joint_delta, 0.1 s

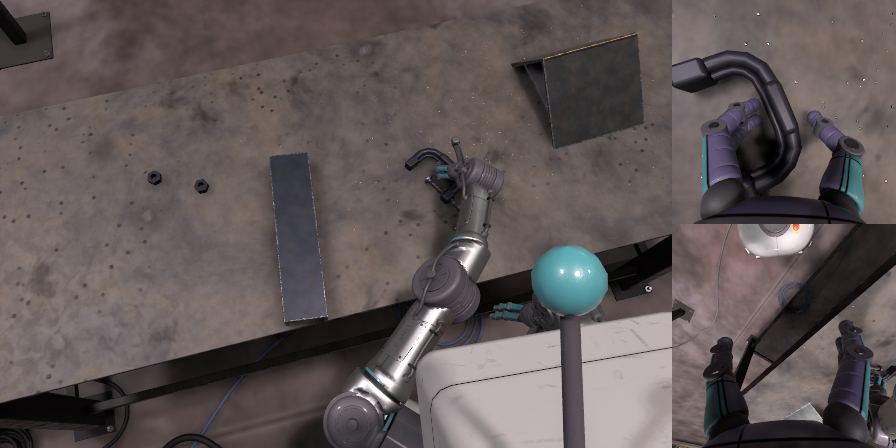R joints 152 -2 54 86 -21 -76 -34, 275 25 167, 0 0 -100, 0 100 0, 83, tips 0 -50 96, 8 49 97, -8 49 97. L joints 100 -11 -48 34 31 -46 132, 552 262 20, 45 38 -81, 71 -70 7, 38, tips 0 26 96, 8 -24 97, -8 -24 97. Torso joints 194. Camera -14 187 1051, 30 19 -93, 51 -86 -1

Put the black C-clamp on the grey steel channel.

R499499500498500499500500 L492500500499500508503500i500500500m500500500
